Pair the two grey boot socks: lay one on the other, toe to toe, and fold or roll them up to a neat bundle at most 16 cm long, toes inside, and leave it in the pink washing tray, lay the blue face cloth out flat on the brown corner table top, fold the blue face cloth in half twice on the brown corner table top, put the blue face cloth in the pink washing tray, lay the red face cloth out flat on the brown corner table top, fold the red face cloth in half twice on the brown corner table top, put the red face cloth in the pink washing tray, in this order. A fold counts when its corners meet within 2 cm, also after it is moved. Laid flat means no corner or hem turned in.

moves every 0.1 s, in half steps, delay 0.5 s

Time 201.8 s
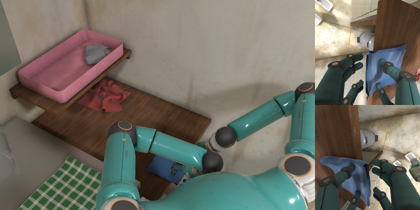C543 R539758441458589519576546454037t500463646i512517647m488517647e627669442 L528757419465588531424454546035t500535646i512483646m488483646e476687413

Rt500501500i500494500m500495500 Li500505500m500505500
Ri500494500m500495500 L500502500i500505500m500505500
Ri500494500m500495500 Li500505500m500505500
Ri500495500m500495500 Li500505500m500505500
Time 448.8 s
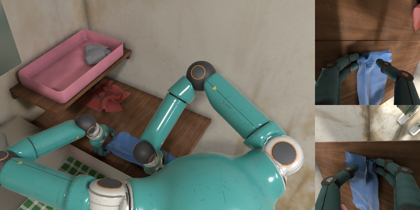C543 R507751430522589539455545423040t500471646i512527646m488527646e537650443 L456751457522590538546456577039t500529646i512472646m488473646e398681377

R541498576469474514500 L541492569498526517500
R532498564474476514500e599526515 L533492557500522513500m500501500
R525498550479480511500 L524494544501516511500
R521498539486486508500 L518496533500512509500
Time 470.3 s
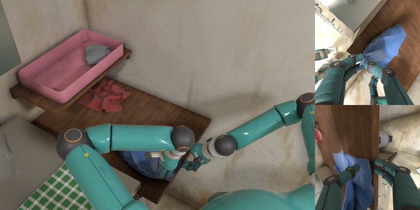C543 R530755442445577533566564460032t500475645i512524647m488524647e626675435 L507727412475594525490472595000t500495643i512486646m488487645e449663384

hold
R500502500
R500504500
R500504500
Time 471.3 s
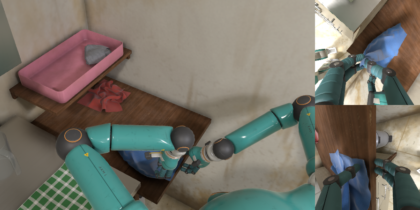C543 R530757441445577533566564461032t500475645i512524647m488524647e626677435 L507727412475594525490472595000t500495643i512486646m488487645e449663384

R500502500
R500504500
R500504500
R500504500
Rt500501500
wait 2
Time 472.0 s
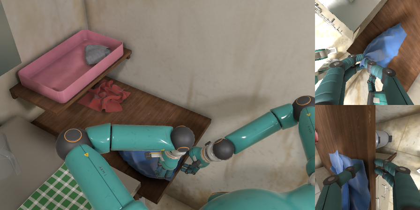C543 R530758441445577533566564460032t500475645i512524647m488524647e626677435 L507727412475594525490472595000t500495643i512486646m488487645e449663384

R504504498t500505500i500495500m500495500
R511504494
R517504489t500501500i500495500m500495500
R520504487i500494500m500495500
R521504489i500495500m500495500
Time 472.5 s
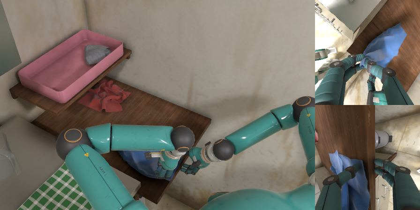C543 R530758441445577533566564461033t500474645i512524647m488524647e626678435 L508727412475594525490472595000t500495643i512486646m488487645e449663384

R516502491i500494500m500495500
R511502494i500494500m500495500
Ri500494500m500495500
Ri500494500m500495500
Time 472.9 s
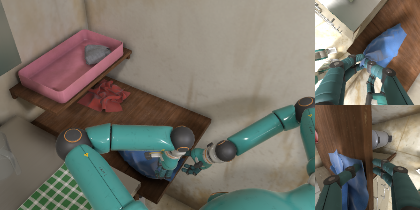C543 R532758440445577533566564461029t500473646i512519647m488519647e628678435 L507727412475594525490472595000t500495643i512486646m488487645e448663384

Ri500494500m500495500
Ri500494500m500495500
Ri500494500m500495500
Ri500494500m500494500
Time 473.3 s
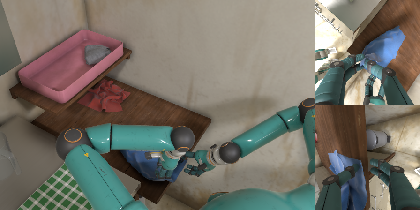C543 R535758438445577533566564461023t500472646i512512647m488513647e631678434 L507727412475594525490472595000t500495643i512486646m488487645e449663384

Rt500502499i500495499m500494499
Rm500494499
Rt500506499i500497499m500498499
Rt500503500i500499500m500498500
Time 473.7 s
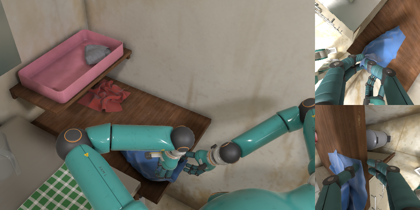C543 R535758438445577533566564461018t500472646i512506647m488508647e631678434 L507727412475594525490472595000t500495643i512486646m488487645e449663384

Rt500501500m500501500
Rt500507498i500496498m500496498
Rt500504499i500500501m500499500
Rt500502499i500499500m500501500
R500500500t500507498i500497498m500498499
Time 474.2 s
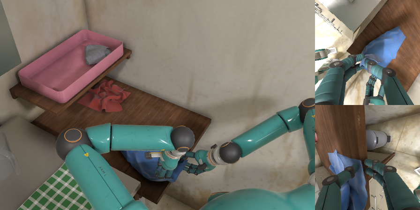C543 R535758438445577533566564461009t500474646i512499646m488500645e631678434 L507727412475594525490472595000t500495643i512486646m488487645e449663384

R498498501500500500500t500513496i500492495m500493496
R496494502t500516495i500490494m500490495
R496492502i500493496
R496492502
R495492503t500509497i500495498m500494498
R496492502
Rt500509497
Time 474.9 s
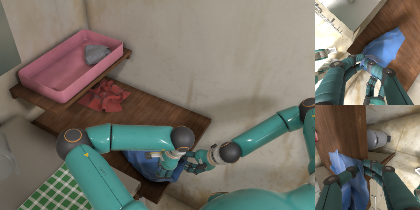C543 R535758438445577533566564461000t500479644i512494643m488497644e631678434 L507727412475594525490472595000t500495643i512486646m488487645e449664384

Rt500508498i500496498m500495498
Rt500509497m500494497
Rt500510497i500495498m500493497
Ri500495497
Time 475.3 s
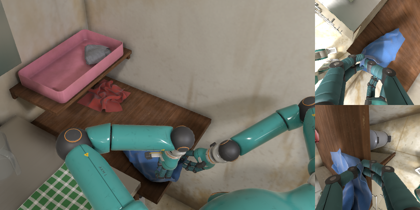C543 R534756439445577533566564460000t500482643i512494643m488496644e630677434 L507727412475594525490472595000t500495643i512486646m488487645e449663384

Rt500510496
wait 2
R502478508497500495500 L503486501501492497500
R505452518494500489500 L504470503504482495500
R509432525492500486500e491406496 L505458502505476493500
R511424528491500482500e485396490 L506456503502474492500
R511418533491500484500e493402483 L506454506502472492500
R511420537490500485500 L506454508503472494500
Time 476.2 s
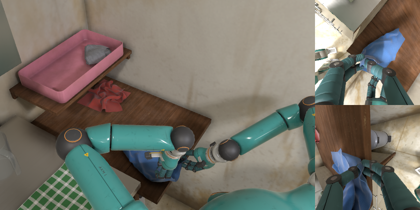C543 R534755439446577533566563460000t500483644i512494644m488496645e630674434 L508726412475594524489472595000t500495643i512486646m488487645e449663384

R511422537490500485500 L509456509503474494500e511462499
R511420537492500486500 L508456511502474492500e512450493
R511420537492500486500 L507456512502472492500e511460494
R511420537491500487500 L507458510502474492500e510474497
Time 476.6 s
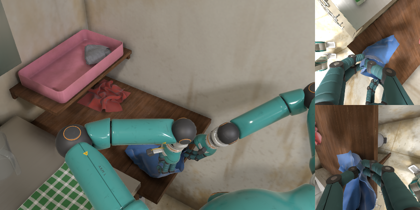C543 R535742444453583529572555457000t500483644i512494644m488496645e628658433 L509718412476594523473471592000t500495643i512486646m488487645e449659384

R510422535491500487500 L507458510502474492500
R510420535492500489500 L508454511502472492500
R510422535492500486500 L507454512501472493500e513466495
R508420536492498486500 L508450514501472493500e516456491
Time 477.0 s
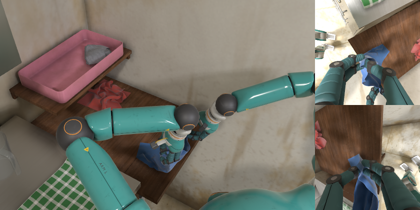C543 R538724453462589524577545454000t500483644i512494644m488495645e628643429 L510708414477595520453471583000t500495643i512486646m488487645e451651383

R506428533493500488500 L507452512498472492500e517462493
R506438528494500489500 L506460511498476492500
R506450524495500491500 L505468509500482496500
R504464516497500495500 L504476507500486496500
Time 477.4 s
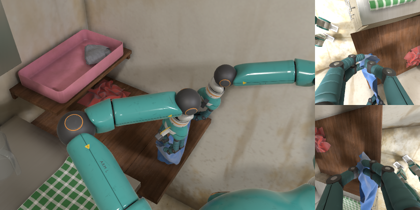C543 R541704462472594517581533451000t500483644i512494644m488495645e626636427 L512697417479596516432473569000t500495643i512486646m488487645e454644382

R502480508 L502486504501492497500
hold
hold
hold
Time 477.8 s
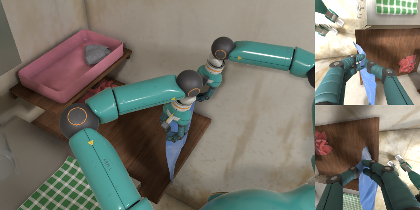C543 R543690468479597512583524450000t500483644i512494644m488495645e621634426 L514688419481597512420478556000t500495643i512486646m488487645e456638381

hold
hold
R501500502499500498500
hold
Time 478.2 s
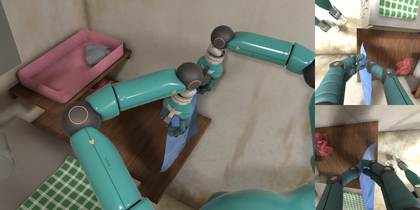C543 R544685470482598511584521450000t500483644i512494644m488495645e618633426 L514685420482598511416479550000t500495643i512486646m488487645e457637381

hold
hold
hold
hold
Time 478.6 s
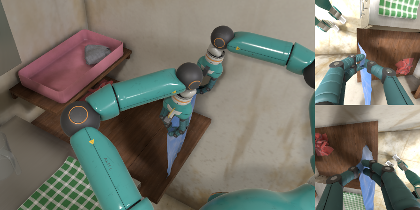C543 R544685470482598511584521450000t500483644i512494644m488495645e618633426 L514685420482598511416479550000t500495643i512486646m488487645e457637381

hold
hold
hold
hold
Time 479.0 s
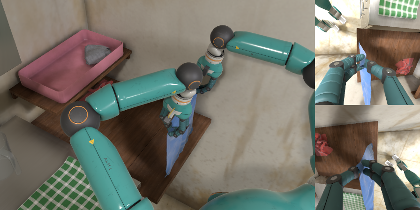C543 R544685470483598511584520450000t500483644i512494644m488495645e617633426 L514685420482598511416479550000t500495643i512486646m488487645e457637381

hold
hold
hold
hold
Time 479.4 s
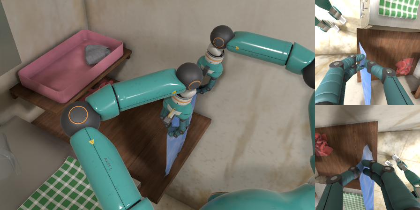C543 R544685470483598511584520450000t500483644i512494644m488495645e617633426 L514685420482598511416479550000t500495643i512486646m488487645e457637381

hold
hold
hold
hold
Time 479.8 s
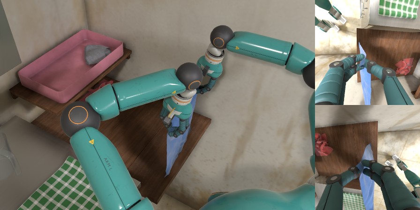C543 R544685470483598511584520450000t500483644i512494644m488495645e617633426 L514685420482598511416479550000t500495643i512486646m488487645e457637381

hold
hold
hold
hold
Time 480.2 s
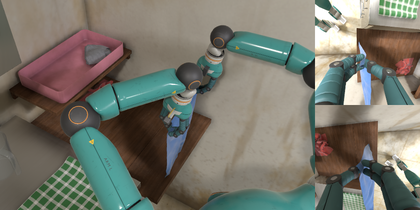C543 R544685470483598511584520450000t500483644i512494644m488495645e617633426 L514685420482598511416479550000t500495643i512486646m488487645e457637381

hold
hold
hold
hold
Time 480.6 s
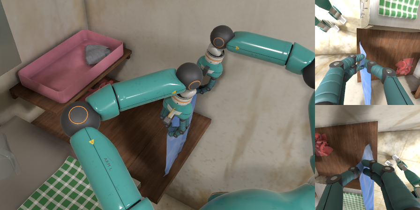C543 R544685470483598511584520450000t500483644i512494644m488495645e617633426 L514685420482598511416479550000t500495643i512486646m488487645e457637381

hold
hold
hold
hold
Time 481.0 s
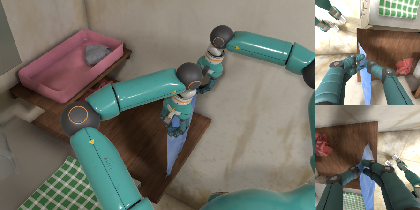C543 R544685470483598511584520450000t500483644i512494644m488495645e617633426 L514685420482598511416479550000t500495643i512486646m488487645e457637381

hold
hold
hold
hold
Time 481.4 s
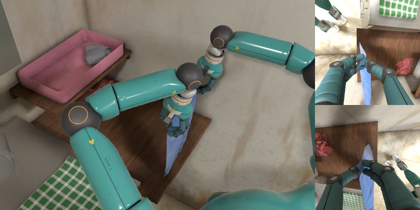C543 R544685470483598511584520450000t500483644i512494644m488495645e617633426 L514685420482598511416479550000t500495643i512486646m488487645e457637381

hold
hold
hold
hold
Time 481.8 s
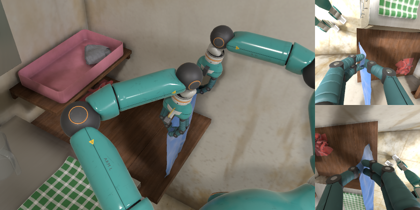C543 R544685470483598511584520450000t500483644i512494644m488495645e617633426 L514685420482598511416479550000t500495643i512486646m488487645e457637381

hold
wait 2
R496500488500510500500 L482500505499510498500
R494498476499522498500 L463500511497520499500
R493496465498530496500 L447500515496530497500
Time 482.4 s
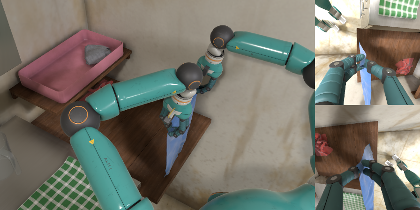C543 R544685470483598511584520450000t500483644i512494644m488495645e617633426 L514685420482598511416479550000t500495643i512486646m488487645e457637381

R492498459495534496500 L439498517496536497500
R491498457495536496500 L433498520498538496500
R490498456495538496500 L433498520498538496500
R487496455495538496500 L435498519496538497500m500507497
R484498454496538497500 L438498520496538497500
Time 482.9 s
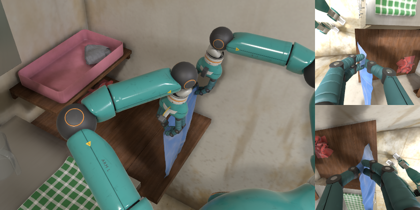C543 R543685467484598512578520441000t500483644i512494644m488495645e617630424 L509685422484598511422480559000t500495643i512486646m488487645e452639378

R479500452496538497500 L441502518497538499500
R473500449496538497500e467474481 L446502518497538499500
R467500447496538497500 L449500519496538500500
R462502446497538499500 L450502520496538502500
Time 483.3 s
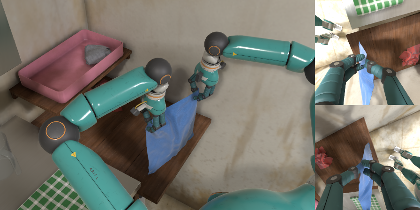C543 R541684459490599512562516423000t500483644i512494644m488495645e615627422 L496685426490599513439483577000t500495643i512486646m488486645e444643373

R460504447497538499500 L454504520498538501500
R458502448497538499500 L454502520497538499500
R457502446497538499500 L454502520498538501500
R459502445497538499500 L453502518498538501500
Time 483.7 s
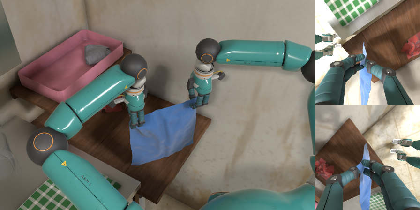C543 R536684448495599512537513408000t500483644i512494644m488495645e610622419 L483685430495599512463487592000t500495643i512486646m488486645e438647368

R457502446497538499500 L456502519498538501500i500508497
R456504448497538499500 L461504521498538501500
R454506452498538501500 L468508522498538501500
R453508455498538501500 L474508523500538500500
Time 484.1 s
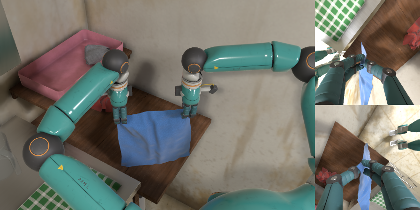C543 R527684436499599511509511401000t500483644i512494644m488495645e600618415 L473685434499599511491489599000t500495643i512486646m488486645e436649366

R458508459500534500500 L482508521500534500500
R463508465500528500500 L487508518500530500500
R470508473500522500500 L490506515501524502500
R477506483500516500500 L492504511501516502500
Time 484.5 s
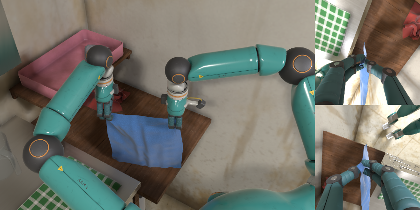C543 R518685424502600508480509402000t500483644i512494644m488495645e589615409 L463686439501600509520491598000t500495643i512486646m488486645e436651367

R488502491500510500500 L496502505500508500500
hold
hold
hold
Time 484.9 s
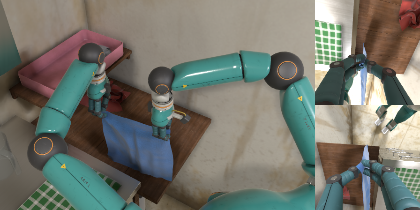C543 R508687415504600507456508411000t500483644i512494644m488495645e579615404 L458688443504600507544491589000t500495643i512486646m488486645e438653370

hold
hold
hold
hold
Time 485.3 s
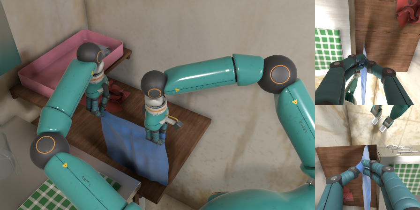C543 R505687412505600507448508415000t500483644i512494644m488495645e575616402 L457689444504600507551492585000t500495643i512486646m488486645e438653371

hold
R509512518504500498500 L506512520504500498500
R517526536505500497500 L515524540505502497500
R522538549507498496500e507508512 L521536552507502496500
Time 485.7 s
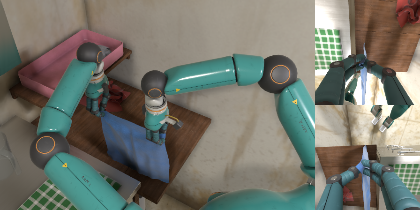C543 R505687412505600507448508415000t500483644i512494644m488495645e575616402 L457689444504600507551491586000t500495643i512486646m488486645e438653371

R527544554510498497500 L524542557509500495500
R528546553510500497500 L527546554509500495500
R529548550509500495500 L527546551509500495500
R529550550508500494500 L528550553509500495500
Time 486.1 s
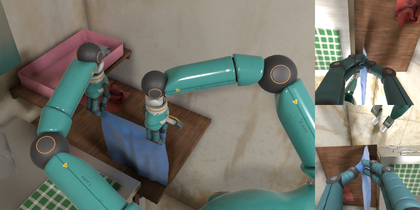C543 R506688414505600508449509415000t500483644i512494644m488495645e575616402 L458689446505600508551490585000t500495643i512486646m488486645e439654371

R527552551509500495500 L528550553509500495500
R528552553509500495500 L527550551509500495500
R530550552507500496500 L529550550507498496500
R529550550507502496500 L530548552508500498500
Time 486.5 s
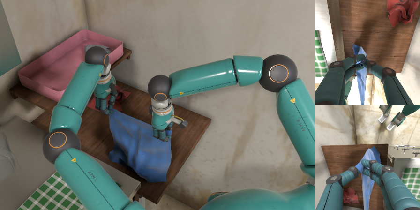C543 R511698425508599514450516415000t500483644i512494644m488495645e577618406 L464698458509599514551484584000t500495643i512486646m488485645e444659378

R531550549507502496500 L530548552508500498500
R527546547505500497500 L527546547505500497500
R525542543504500498500 L524540541505500497500
R521532534504500500500 L519532535505500497500
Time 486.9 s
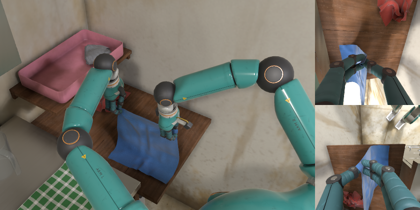C543 R518709437512597520451523416000t500483643i512494644m488495645e578623410 L470709469513597520550477583000t500495643i512486646m488485645e450665385

R515524524504500500500 L513524525
R507512512 L507510512503500501500
R501504502 L502502504
hold
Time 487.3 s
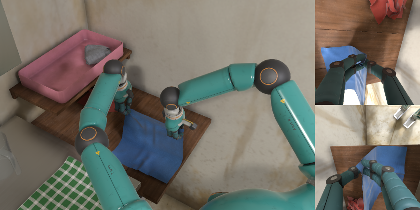C543 R525721449515596525451529418000t500483643i512494644m488495645e579630416 L477721481515596524550472582000t500495643i512486646m488485645e462671394

hold
hold
hold
hold
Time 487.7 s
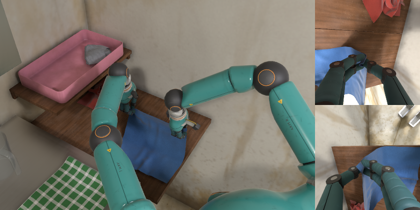C543 R528726454515595526451531418000t500483643i512494644m488495645e579632417 L480725486516595526550469581000t500495643i512486646m488485645e467673396

R493506483 L491508484502498499500
R485514467 L483516468
R478520455501500497500 L475522454
R477526449 L474526448502500499500
R477532449504500498500 L473534446
